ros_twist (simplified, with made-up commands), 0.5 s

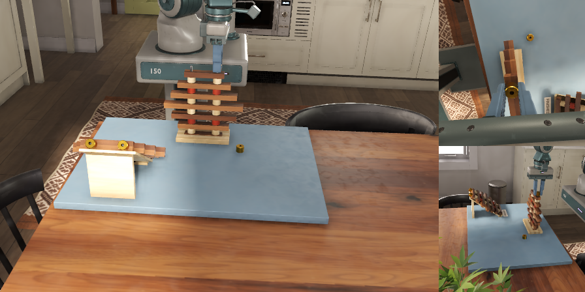R 423 133 990, 0 0 -100, 100 -7 0, 19. Camera 1604 166 1402, -88 -2 -48, -3 100 3

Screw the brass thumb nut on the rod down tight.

twist: {linear: {x: 0.002, y: 0.000, z: 0.001}, angular: {x: 0.00, y: 0.01, z: -0.83}}
gripper: {position: 0.000}
